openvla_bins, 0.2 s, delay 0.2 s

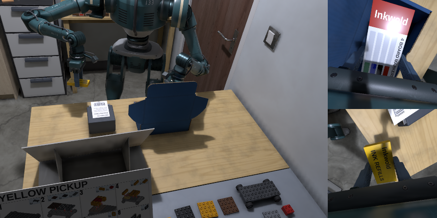R -407 -131 1264, -12 84 53, 0 53 -85, 48. L 17 -40 1264, -35 85 40, -47 -53 71, 76. Base. Camera 926, 12 -74 -66

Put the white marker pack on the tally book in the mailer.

128 128 128 128 128 128 80 128 139 131 137 141 135 146 128 128 128
